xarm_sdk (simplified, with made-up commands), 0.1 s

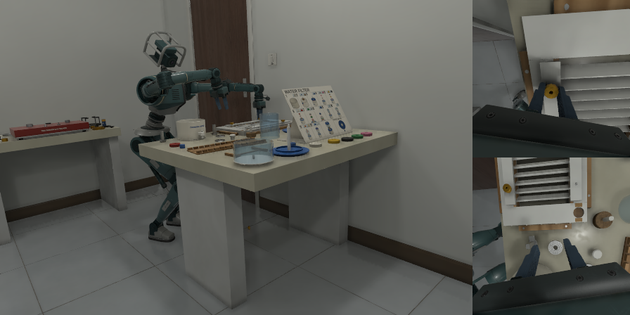R 475 -125 912, 10 28 -96, 93 -37 0, 48. L 579 324 793, 0 0 -100, 67 -74 0, 24. Base. Camera 1205 -1986 1055, -33 92 -22, 94 32 -6
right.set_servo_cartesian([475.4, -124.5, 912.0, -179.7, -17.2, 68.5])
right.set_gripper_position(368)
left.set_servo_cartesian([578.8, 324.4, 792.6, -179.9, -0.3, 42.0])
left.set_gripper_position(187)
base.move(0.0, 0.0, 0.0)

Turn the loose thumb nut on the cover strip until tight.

right.set_servo_cartesian([476.0, -124.1, 913.0, -179.8, -17.2, 68.5])
left.set_servo_cartesian([578.6, 324.6, 791.6, -179.9, -0.3, 14.5])
left.set_gripper_position(4)
base.move(-0.1, -0.1, 0.0)
